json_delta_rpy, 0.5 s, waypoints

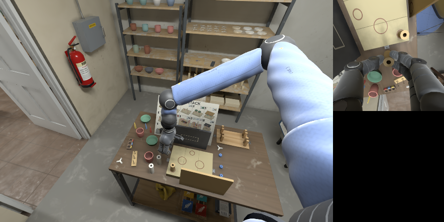R 604 -153 148, 1 2 -100, -70 71 1, 14, tips 0 -22 176, 15 12 178, -15 18 178. Base. Camera 138 -27 906, 71 -18 -68, -25 -97 0

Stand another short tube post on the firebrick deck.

{"arm": {"position": {"x": -0.8, "y": -83.9, "z": -7.8}, "rotation": {"roll": 0.3, "pitch": 0.7, "yaw": -21.2}, "grip": 0.00, "thumb": {"thumb_x": 0.0, "thumb_y": 11.1, "thumb_z": -4.1}, "index": {"index_x": 0.0, "index_y": -9.1, "index_z": -4.0}, "middle": {"middle_x": 0.0, "middle_y": -10.1, "middle_z": -4.1}}}
